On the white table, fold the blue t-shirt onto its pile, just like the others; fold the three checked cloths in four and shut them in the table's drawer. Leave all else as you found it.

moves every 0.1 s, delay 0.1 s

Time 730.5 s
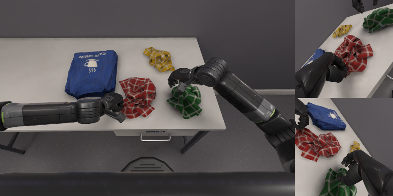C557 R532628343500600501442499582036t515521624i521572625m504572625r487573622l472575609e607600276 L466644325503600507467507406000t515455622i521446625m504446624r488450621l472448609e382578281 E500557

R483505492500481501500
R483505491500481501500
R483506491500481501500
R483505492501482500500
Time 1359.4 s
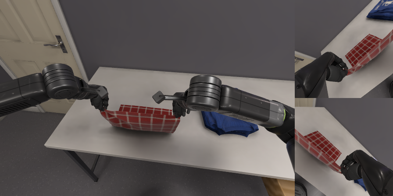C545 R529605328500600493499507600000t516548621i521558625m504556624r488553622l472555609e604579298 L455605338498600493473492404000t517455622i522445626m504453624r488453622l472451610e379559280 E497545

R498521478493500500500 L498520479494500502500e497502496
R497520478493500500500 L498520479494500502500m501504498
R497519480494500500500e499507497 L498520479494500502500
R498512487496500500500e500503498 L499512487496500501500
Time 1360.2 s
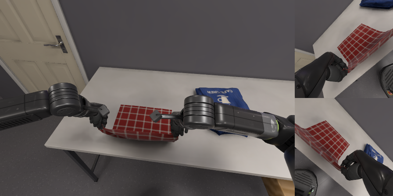C545 R527617316500598479499521598000t516548621i521558625m504556624r488553622l472555609e604584295 L453618326494598480474479406000t517454622i522445626m504453625r488453622l472451610e378562278 E497545

hold
hold
L501498499
hold
hold
L501499499
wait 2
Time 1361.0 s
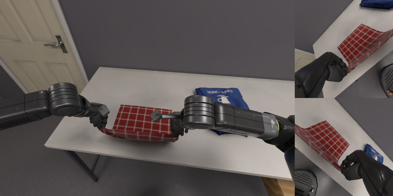C545 R527617316500598479499521598000t516548621i521558625m504556624r488553622l472555609e604584295 L454617326494598480474480406000t517454622i522445626m504453625r488453622l472451610e378562278 E497545

hold
R501502510 L501501510
R502504521 L502504521
R503506528 L502506528
R503506529 L502506528
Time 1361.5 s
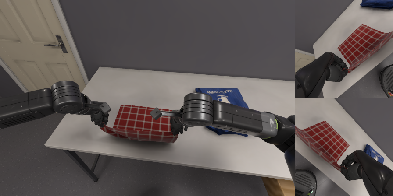C545 R528618320500598479499521598000t516548621i521558625m504556624r488553622l472555609e604584295 L454618330494598480474480406000t517454622i522445626m504453625r488453622l472451610e380563280 E497545

R503506528 L502506527
R503506526 L503506526
R503508524 L502508525
R502510523 L502510524
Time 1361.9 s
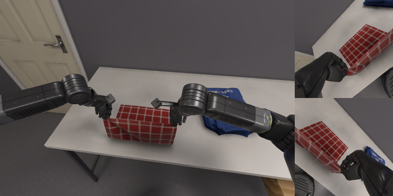C545 R529621331500598479499521598000t516548621i521558625m504556624r488553622l472555609e604584295 L455621341494598480474479406000t517454622i522445626m504453625r488453622l472451610e384565285 E497545

R503513522 L503513523
R503516522 L503516522
R503517521 L503517520e513505511
R503517520 L503517520
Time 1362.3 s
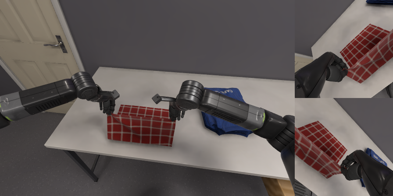C545 R530626341500598479499521598000t516548621i521558625m504556624r488553622l472555609e602586296 L456627351494598480474479406000t517454622i522445626m504453625r488453622l472451610e389567289 E497545

R503517520 L503516521
R503517520 L503517520
R503517520e494502503 L503517520
R503516520 L503517520
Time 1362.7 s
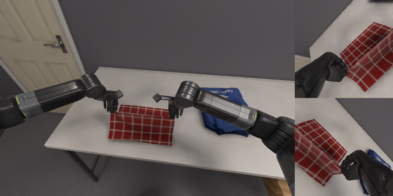C545 R531634350500598479499521598000t516548621i521558625m504556624r488553622l472555609e600588296 L457634360494598480474479406000t517454622i522445626m504453625r488453622l472451610e395570294 E497545

R503516520501500500500 L502516520
R503515519502500500500 L502515520
R503515518 L503514519502500500500
R502514518502500500500 L503514518
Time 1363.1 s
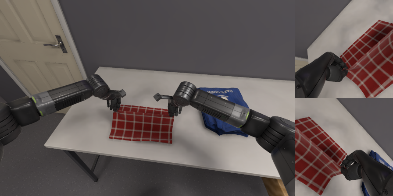C545 R532641358500598479499521598000t516548621i521558625m504556624r488553622l472555609e597589297 L458641368494598480474479406000t517454622i522445626m504453625r488453622l472451610e402574297 E497545

R502514518 L502514518502500499500
R502514518502500500500 L502514518
R503514518 L502514518502500500500
R503514518 L503513518502500500500
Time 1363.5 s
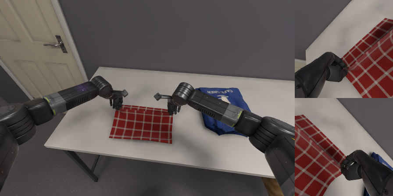C545 R533647366500598481499519598000t516548621i521558625m504556624r488553622l472555609e593591299 L459648376495598481474481405000t517454622i522445626m504453625r488453622l472451610e409577300 E497545

R502512517501500500500 L502513517
R502511516 L502512516
R502509515 L502510515501500500500
R502508514 L502508514
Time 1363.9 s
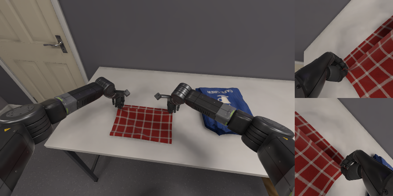C545 R534653373500598482498518598000t516548621i521558625m504556624r488553622l472555609e588592300 L460653384495598482474482405000t517454622i522445626m504453625r488453622l472451610e418581303 E497545

R501508513 L502508514
R502508512 L502508513
R502508512 L502508513
R502507512 L502507512
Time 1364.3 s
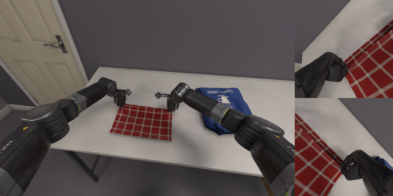C545 R534657379500598482499518598000t516548621i521558625m504556624r488553622l472555609e584593302 L461657390496598483474482405000t517455622i522445626m504453625r488453622l472451610e429583305 E497545

R500504507501500500500 L502504506
L500501501
R500499499
hold
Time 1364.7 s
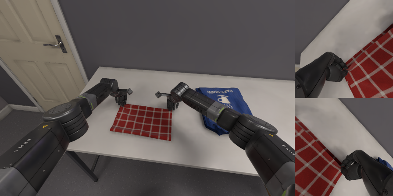C545 R535659383500598483498517598000t516548621i521558625m504556624r488553622l472555609e580593303 L461660394495598483474482405000t517455622i522445626m504453625r488453622l472451610e442583306 E497545

L500498497
hold
hold
hold
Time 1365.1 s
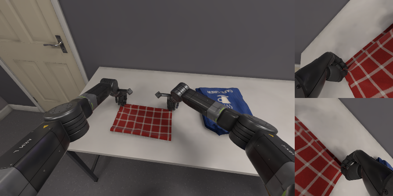C545 R535660383500599483499517598000t516548621i521558625m504556624r488553622l472555609e580593303 L461660394495599483474483405000t517455622i522445626m504453625r488453622l472451610e442583306 E497545

hold
R499498499
R498498499
hold
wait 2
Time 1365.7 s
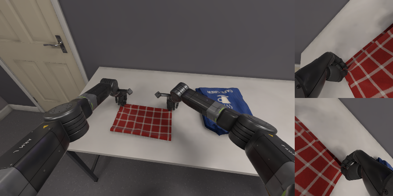C545 R535659383500598483498517598000t516548621i521558625m504556624r488553622l472555609e580593303 L461660394495598483474483405000t517455622i522445626m504453625r488453622l472451610e442583306 E497545

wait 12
R500498499 L499498498t500489495
Rt501505498i500493498m500499500 L499497498t499494497i498508497m500501499r500498500l500498500
R500498499501500500500t500501500i500495499m501500500r500502500l500502500 L500497498501500500500t498504501i499500499m500493500r500493500l499492500
R500498499t500492502i500499500m500503501r500505500l500505500 L500497498t498507502i499500500m500491501r500491500l500493500
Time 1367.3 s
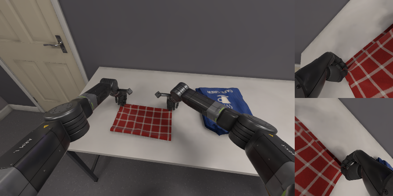C545 R535659383500599483499517598000t516547621i521558625m504556624r488553622l472555609e580593303 L461660394495599483474483405000t517455622i521445626m504453624r488451622l473449609e442583306 E497545

R500498499t499486503i500503500m500505501r500508500l499508500 Lt498514503i500494500m500487501r500488500l501491500
R500498500501500500500i500503500m500503501r500505500l500505500 L499497498501500499500t498510502i500498500r500495500l500495500
R500497500t500488501i500506500m500505500r500506500l500506500 Lt499509500i500493499m500492500r500493500l500492500
Rt500495501i500503500m500502500r500503500l501503500 Lt500501500i500499500m500499500r500498500l500497500
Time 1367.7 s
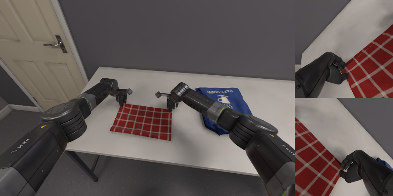C545 R535659383500599484499516599011t515534624i521560625m504560625r488561621l472563609e581593303 L461659394496599485474484405012t515467625i521440626m504439625r488441622l473440609e440583306 E497545

R499498499501500500500t500494500i500505500m500506500r500506500l500506500 L500498498501500500500t500505500i500494500m500495500r500493500l500493500
R500498499t500497500m500503500r500503500l500503500 Lt500502500i500497500m500498500r500497500l500497500
R500498499501500500500t500495500i500505500m500506500r500505500l500505500 L499498498t500506500i500494500m500494500r500494500l500493500
Rt500498500i500502500m500502500r500502500l500502500 L499497498t500502500i500499500m500499500r500499500l500498500
